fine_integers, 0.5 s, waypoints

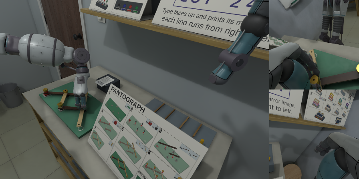R 591 -98 521, 0 -1 -100, 87 -50 0, 119, tips 21 -14 152, 30 130 154, 6 130 155. L 459 507 67, -1 1 -100, 32 95 1, 22, tips 21 -36 153, 34 -78 155, 9 -79 154. Base. Camera 334 -136 609, 48 66 -58, 83 -56 6
59062,-9838,52144,27172,15686,-104,11900,2130,-1358,15191,2992,12959,15360,576,13027,15451,45905,50674,6697,-4999,-30882,-197,2172,2099,-3621,15304,3424,-7798,15497,896,-7868,15412,0,0,0

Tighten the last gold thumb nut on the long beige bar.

59031,-9881,52164,27166,15680,-99,11900,2124,-1353,15192,2996,12954,15362,572,13023,15453,45770,50637,6856,10101,-29741,4,2696,2112,-3462,15308,3422,-8240,15498,893,-8164,15397,3,-15,0
